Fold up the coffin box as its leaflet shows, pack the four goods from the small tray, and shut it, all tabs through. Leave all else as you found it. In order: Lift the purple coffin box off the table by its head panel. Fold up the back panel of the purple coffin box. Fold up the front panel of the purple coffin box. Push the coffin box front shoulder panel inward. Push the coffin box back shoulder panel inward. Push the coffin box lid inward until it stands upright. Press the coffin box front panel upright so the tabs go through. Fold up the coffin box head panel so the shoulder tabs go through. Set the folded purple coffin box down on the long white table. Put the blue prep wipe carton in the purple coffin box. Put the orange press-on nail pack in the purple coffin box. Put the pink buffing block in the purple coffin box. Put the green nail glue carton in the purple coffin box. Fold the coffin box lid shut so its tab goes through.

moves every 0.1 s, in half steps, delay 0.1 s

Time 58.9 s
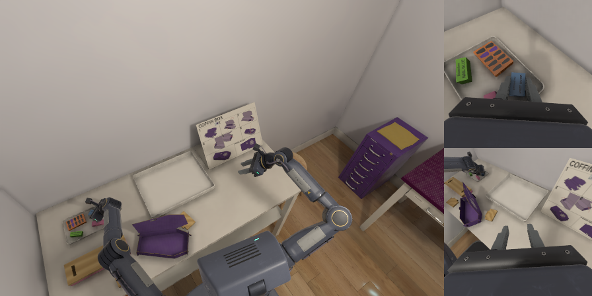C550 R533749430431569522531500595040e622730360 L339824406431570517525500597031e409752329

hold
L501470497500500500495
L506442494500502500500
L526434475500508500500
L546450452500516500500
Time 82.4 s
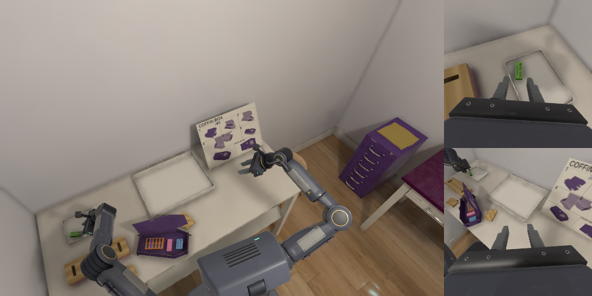C550 R533749430431569522531500595040e622730360 L339809377430571494492501600038e407730315

hold
L500500500
hold
L497504499
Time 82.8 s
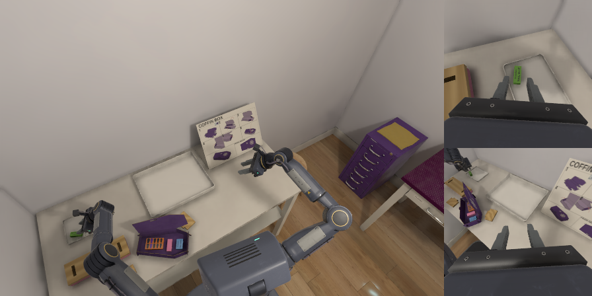C550 R533748429431569522531500595040e622730360 L337810378430570491488500599038e406735318

L482522495
L464544492500498500500
L456554493
L461552495
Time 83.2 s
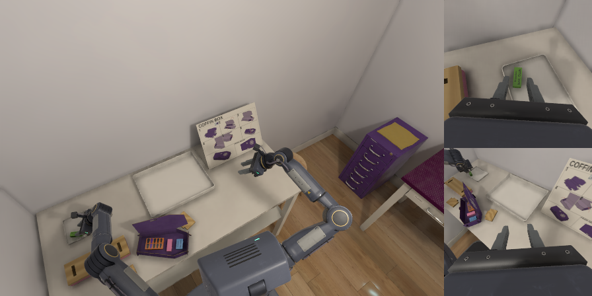C550 R533749429431569522531500595040e622730360 L332816378430571490487501599038e405739319

L471538494
L482526495502500499478
L491512497
L495506497
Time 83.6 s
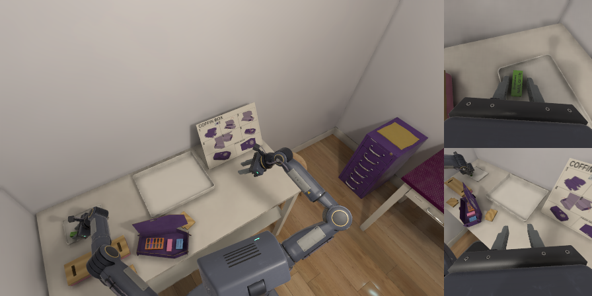C550 R533748429431569522531500595040e622730360 L326823377430571491487500599038e403748321

L497500499501500502500
hold
hold
L501500497500500500495
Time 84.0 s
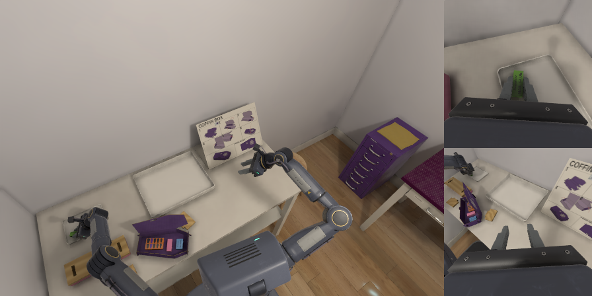C550 R533749429431569522531500595040e622730360 L326824377430570491487500599021e403749321

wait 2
L501474497
L508448498500502500500
L531434492500514500500
L560444484500528500500
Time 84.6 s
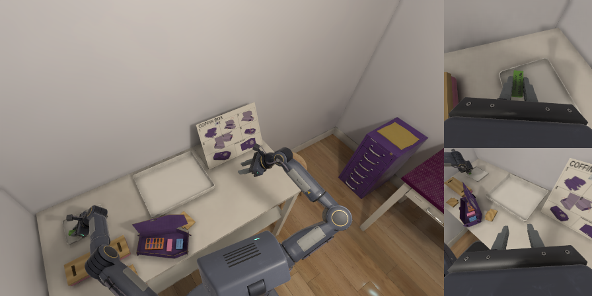C550 R533749430431569522531500595040e622730360 L327817377429570492488500599021e403745320

L584456474500540500500
L602476471499550498500
L612488469499556498500
L622492467499560498500
